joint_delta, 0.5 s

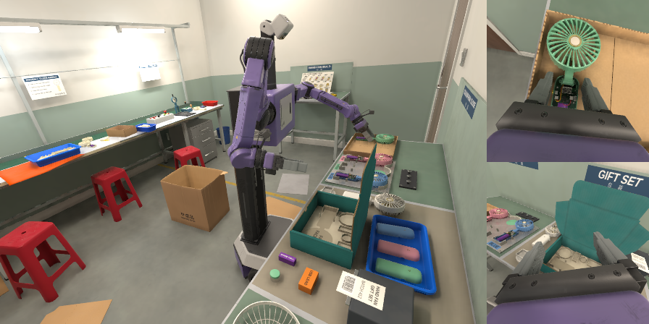R joints 161 21 -76 142 -128 111 136, 310 -439 219, 94 27 -21, 33 -88 34, 94. L joints 81 88 76 108 -106 -36 -145, 534 430 26, 62 -8 -78, -13 -99 0, 56. Torso joints 716. Base. Camera 482 -1141 574, -44 80 -41, 89 44 -11

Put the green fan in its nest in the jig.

L500499499498504503497465
